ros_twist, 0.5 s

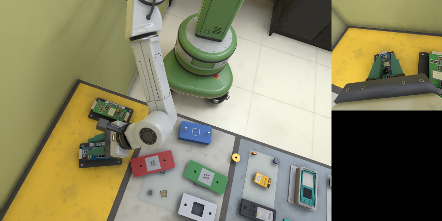R 874 -386 919, 19 -75 -64, -97 -25 0, 25. Base. Camera 1005 -219 1591, -40 3 -92, -17 98 11

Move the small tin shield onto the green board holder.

twist: {linear: {x: 0.005, y: 0.000, z: -0.003}, angular: {x: -0.02, y: 0.00, z: 0.03}}
gripper: {position: 0.025}
cmd_vel: {linear: {x: 0.000, y: 0.000}, angular: {z: 0.000}}
